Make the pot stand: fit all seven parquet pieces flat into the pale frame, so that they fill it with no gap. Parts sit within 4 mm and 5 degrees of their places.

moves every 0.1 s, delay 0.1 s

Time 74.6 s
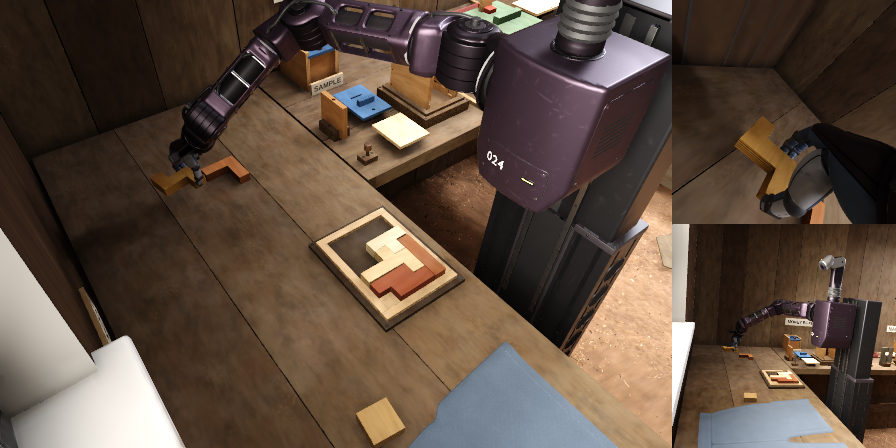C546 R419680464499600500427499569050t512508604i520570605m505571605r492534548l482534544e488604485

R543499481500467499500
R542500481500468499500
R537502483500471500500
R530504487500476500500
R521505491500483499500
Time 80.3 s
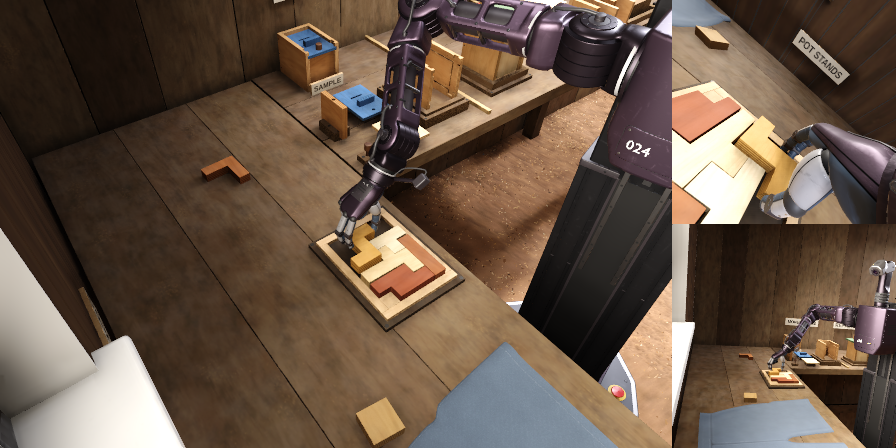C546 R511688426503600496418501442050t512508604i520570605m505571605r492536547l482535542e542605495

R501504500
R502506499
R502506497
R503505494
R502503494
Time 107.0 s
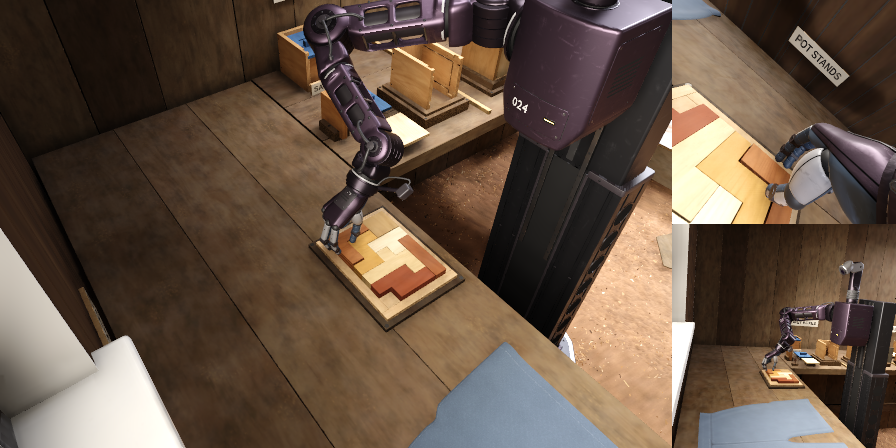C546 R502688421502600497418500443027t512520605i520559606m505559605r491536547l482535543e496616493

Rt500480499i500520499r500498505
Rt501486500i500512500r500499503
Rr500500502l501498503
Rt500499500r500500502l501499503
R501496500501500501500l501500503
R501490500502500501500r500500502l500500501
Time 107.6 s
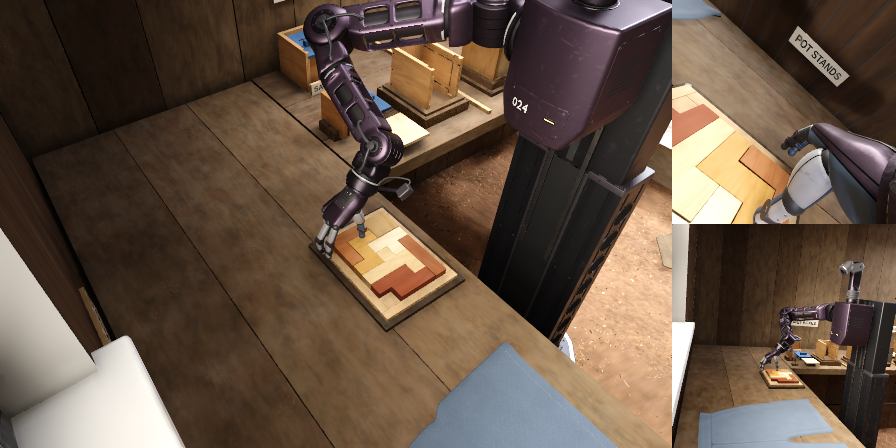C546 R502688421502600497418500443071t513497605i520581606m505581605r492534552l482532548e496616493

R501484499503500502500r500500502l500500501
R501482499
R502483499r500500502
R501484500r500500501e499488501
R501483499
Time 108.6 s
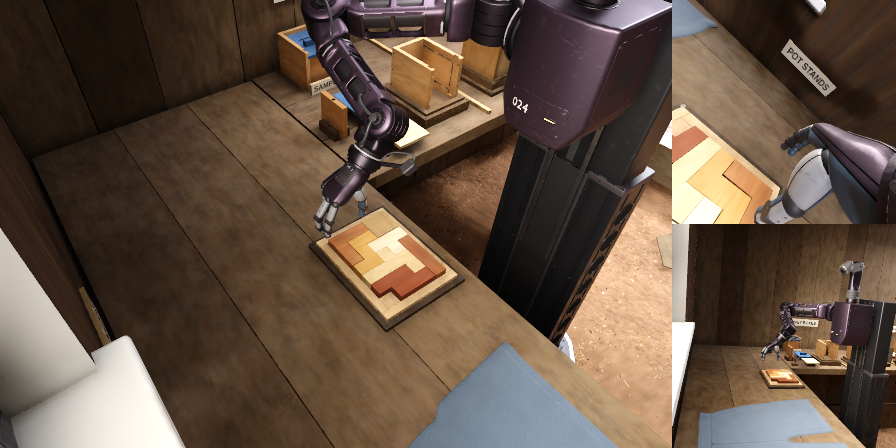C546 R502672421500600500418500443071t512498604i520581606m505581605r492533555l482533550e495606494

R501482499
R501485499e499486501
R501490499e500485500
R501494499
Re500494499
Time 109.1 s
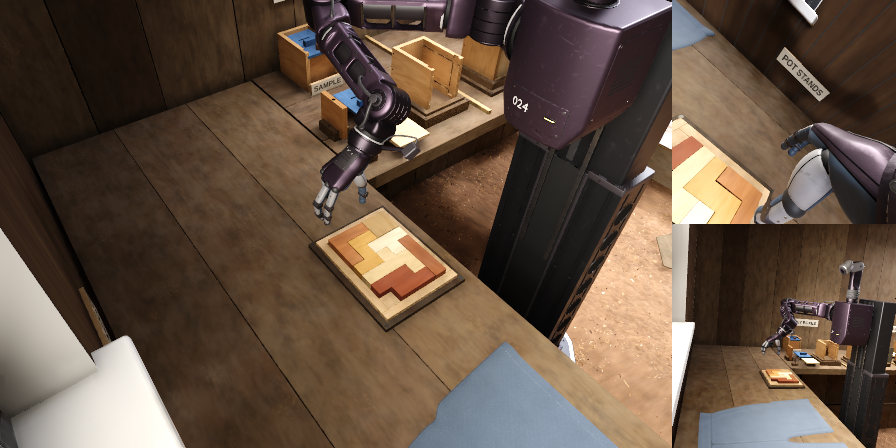C546 R502664421500600500418500443071t512498604i520581606m505581605r492533555l482533550e495600494

R501499500
hold
hold
hold
hold
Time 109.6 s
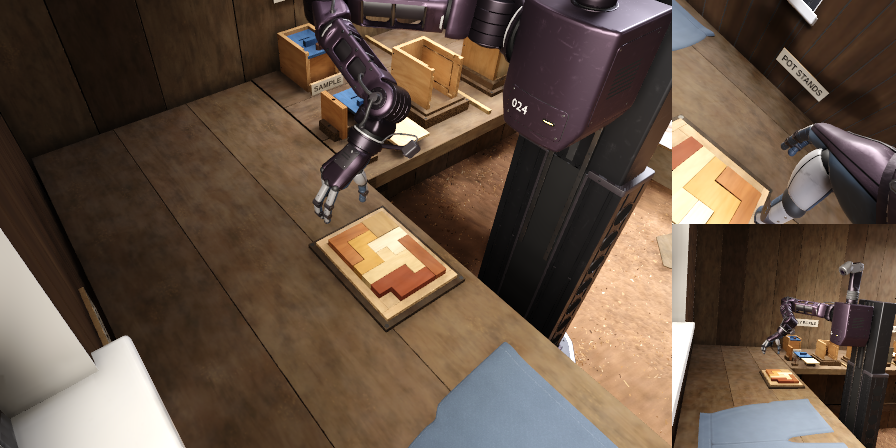C546 R502663421500600500418500443071t512498604i520581606m505581605r492533555l482533550e495599494

hold
hold
R501500499
hold
hold
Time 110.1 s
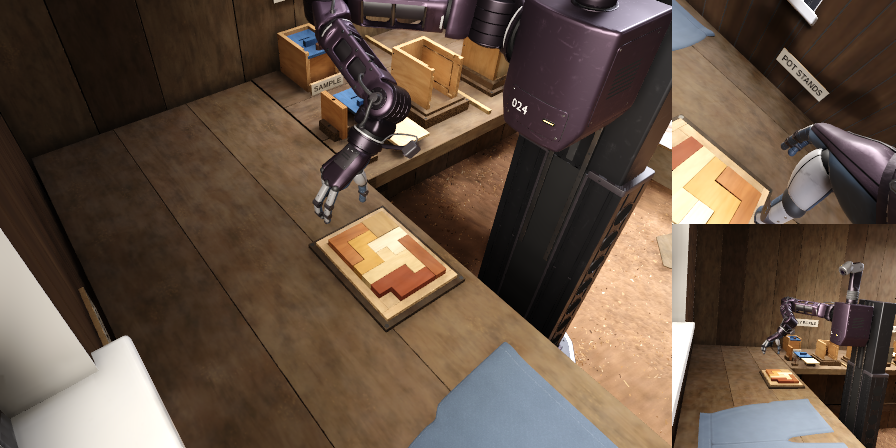C546 R502663421500600500418500443071t512498604i520581606m505581605r492533555l482533550e495599494

hold
hold
hold
hold
hold
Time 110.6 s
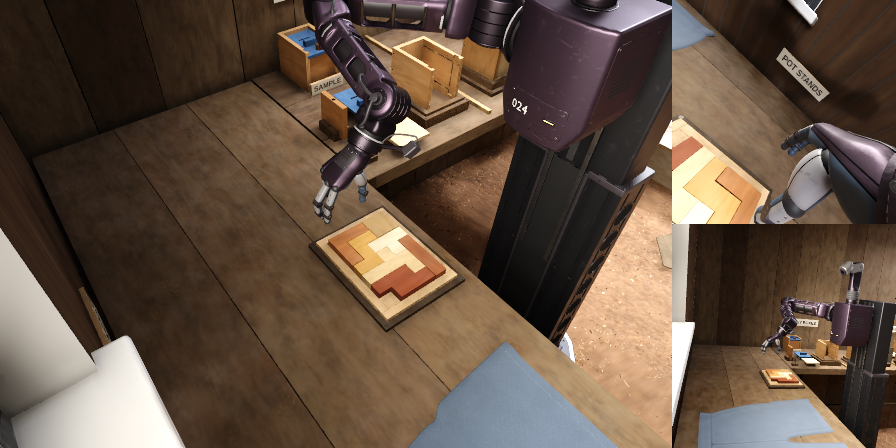C546 R502663421500600500418500443071t512498604i520581606m505581605r492533555l482533550e495599494

done
